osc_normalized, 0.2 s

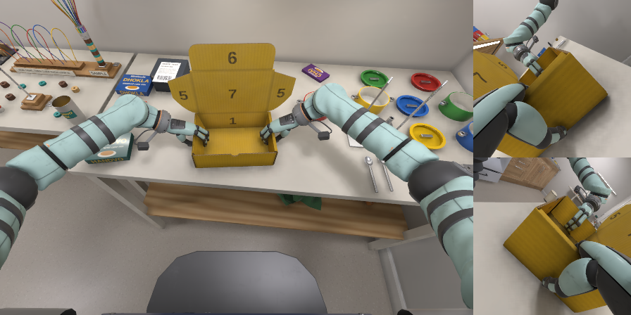R 514 -114 17, 0 13 -99, -2 99 13, 5, tips 12 39 103, 17 57 104, 4 57 105. L 501 124 21, 1 -27 -96, -10 96 -27, 20, tips 13 -28 103, 18 -61 105, 4 -62 105. Base. Head 0 52. Camera 122 1 552, 53 0 -85, 0 -100 0

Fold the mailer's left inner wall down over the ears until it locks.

[0.000, 0.002, 0.000, 0.000, 0.000, 0.000, 1.00, 0.000, 0.000, 0.000, 0.000, 0.000, 0.000, 0.000, 0.000, 0.000, -0.004, 0.002, -0.042, -0.029, -0.008, 0.002, 0.82, -0.005, 0.023, 0.012, -0.004, -0.017, 0.010, 0.000, -0.009, 0.008, 0.000, 0.000, 0.000, 0.000, 0.000]
